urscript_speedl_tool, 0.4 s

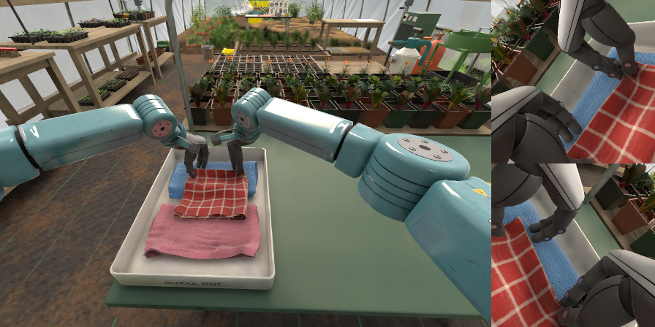R -22 402 455, 6 98 -18, -32 19 93, 0, tips 14 39 124, 22 49 125, 4 50 124. L -139 400 452, -4 100 -9, -33 -9 -94, 34, tips 15 -23 124, 21 -71 125, 4 -71 125. Base. Head 0 40. Camera 451, 0 64 77, 100 0 0

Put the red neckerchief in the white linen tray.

speedl(in_tool([0.000, 0.000, 0.000, 0.00, 0.00, 0.00]), a=5) # right
rq_move(255) # right
set_thumb([0.000, 0.000, 0.000]) # right
set_index([0.000, 0.000, 0.000]) # right
set_middle([0.000, 0.000, 0.000]) # right
speedl(in_tool([-0.001, -0.014, -0.002, 0.12, 0.01, 0.00]), a=5) # left
rq_move(169) # left
set_thumb([-0.001, -0.003, 0.000]) # left
set_index([0.000, 0.000, 0.000]) # left
set_middle([0.000, 0.000, 0.000]) # left
set_base([0.000, 0.000, 0.000])
set_head([0.00, 0.00])
